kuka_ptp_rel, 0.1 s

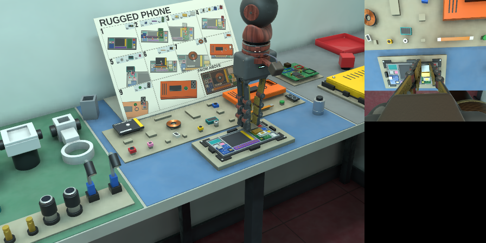R joints -39 30 28 105 4 14 28, 417 317 39, 2 4 -100, 12 -99 -4, 24. Torso joints 255. Camera -375 778 545, 83 -29 -48, -36 -93 -6

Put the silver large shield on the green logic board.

PTP_REL {A1 -0.03, A2 0.16, A3 -0.18, A4 -0.13, A5 -0.46, A6 0.73, A7 0.46}
GRIP(22.0)
